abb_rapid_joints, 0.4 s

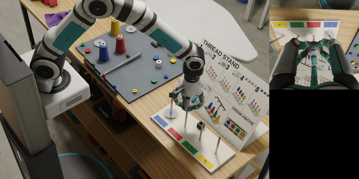R joints 41 30 101 0 48 -79, 469 -354 1010, 0 0 -100, 79 61 0, 41, tips 0 -27 146, 27 -9 146, 17 23 146, -18 25 146, -28 -9 146. Torso joints 751. Base. Camera -341 -1071 2259, 41 54 -74, 80 -60 0
MoveAbsJ [40.8,30.5,101.3,-0.2,48.4,-78.5], vmax, fine, tool0;
g_MoveTo 41.4;
Set_thumb [0.0,-27.2,145.8];
Set_index [26.6,-9.2,146.1];
Set_middle [16.6,23.3,145.8];
Set_ring [-17.5,24.6,146.2];
Set_little [-27.5,-8.9,145.9];
Set_torso [751.2];
Set_base [0.0,0.0,0.0];

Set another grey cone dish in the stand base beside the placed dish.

MoveAbsJ [40.8,32.2,101.4,-0.2,46.5,-78.5], vmax, fine, tool0;
g_MoveTo 26.4;
Set_thumb [0.0,-13.3,138.9];
Set_index [5.7,-2.2,135.2];
Set_middle [4.6,6.3,135.8];
Set_ring [-4.5,6.6,135.2];
Set_little [-6.5,-1.9,134.9];
Set_base [0.0,-0.1,0.0];
